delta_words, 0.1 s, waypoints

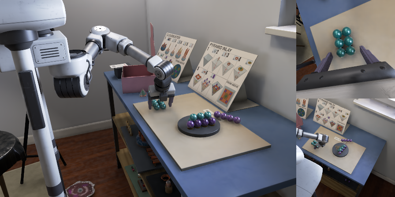R 27 502 1142, -9 89 45, 98 0 19, 86. Base. Camera 541, -2 38 93, 100 6 0

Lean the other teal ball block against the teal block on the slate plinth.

R left 1 down 5 away 3 tipaway 0 close 40 B500500500
